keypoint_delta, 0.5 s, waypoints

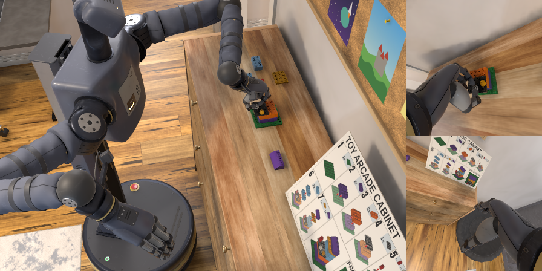R -170 911 469, 0 100 0, 98 0 -22, 96, tips 15 -12 123, 21 106 124, 4 106 125, -13 107 122, -28 104 102. L 137 1120 1063, 0 100 0, -85 0 -52, 4, tips 18 -33 107, 18 -59 108, 7 -45 62, -10 -42 56, -22 -42 51. Base. Camera 1187, -3 77 64, 100 4 0

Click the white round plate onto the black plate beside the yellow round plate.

R500500500 L501503499502501503494501498t500493496i501508496m500500500r500500500l500500500 B500500500
